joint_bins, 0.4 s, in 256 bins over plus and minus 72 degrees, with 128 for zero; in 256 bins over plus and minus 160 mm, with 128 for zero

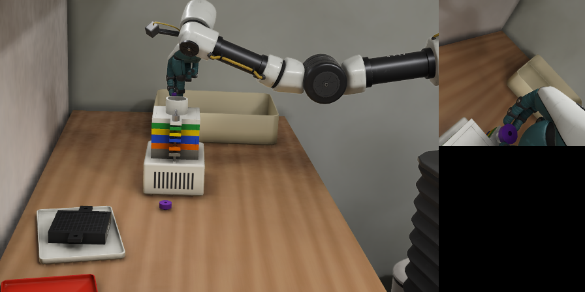R joints 76 11 39 -32 -98 67, 642 -451 208, 1 0 -100, 8 -100 0, 22, tips 14 28 125, 24 66 125, 6 66 126, -10 40 66, -21 39 59. Torso joints 297. Base. Camera 948 1258 623, -23 -93 -30, -97 22 5

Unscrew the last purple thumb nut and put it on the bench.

111 137 168 161 134 71 13 130 143 123 127 122 126 128 122 125 128 128 126 128 128 126 128 128 128 128
